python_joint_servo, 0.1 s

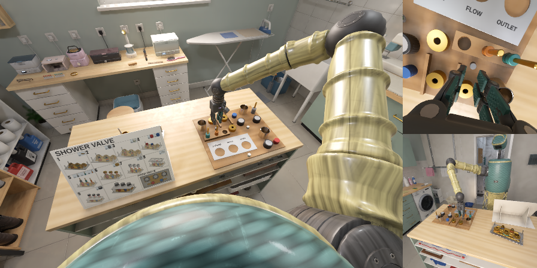R joints 115 40 35 100 -74 -52 41, 748 -296 942, -1 -1 -100, -8 100 -1, 26. Torso joints 771. Base. Head -16 50. Camera 124 -22 1615, 61 -17 -77, -27 -96 0
arm.servo_j([2.010, 0.695, 0.620, 1.749, -1.289, -0.903, 0.707])
arm.gripper.move(0.026)
torso.move(0.771)
base.move(0.000, 0.000, 0.000)
head.move(-0.277, 0.877)

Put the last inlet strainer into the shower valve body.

arm.servo_j([1.999, 0.689, 0.611, 1.744, -1.296, -0.890, 0.713])
